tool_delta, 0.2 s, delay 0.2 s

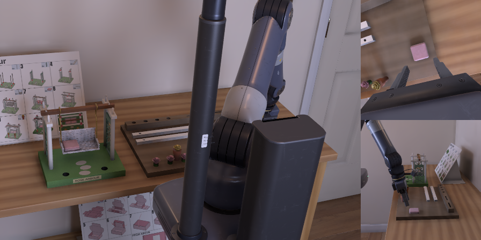R 329 937 1626, -10 96 26, 93 0 37, 66. Base. Camera 1021, 4 49 87, 100 -8 0

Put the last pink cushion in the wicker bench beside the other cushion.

R500503505499500500500 B500500500
